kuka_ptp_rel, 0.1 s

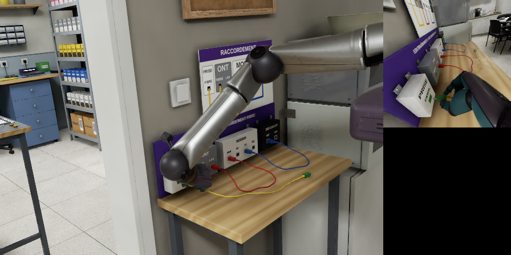R joints -15 97 49 59 69 -95 24, 611 201 63, 69 -19 -70, -26 -97 0, 4, tips 16 32 124, 16 58 125, 7 45 64, -10 43 56, -22 42 51. Torso joints 843. Base. Camera -172 893 522, 71 -65 -26, -69 -72 -8

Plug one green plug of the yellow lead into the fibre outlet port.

PTP_REL {A1 -0.12, A2 0.05, A3 0.00, A4 -0.60, A5 0.01, A6 0.16, A7 -0.45}
GRIP(0.0)
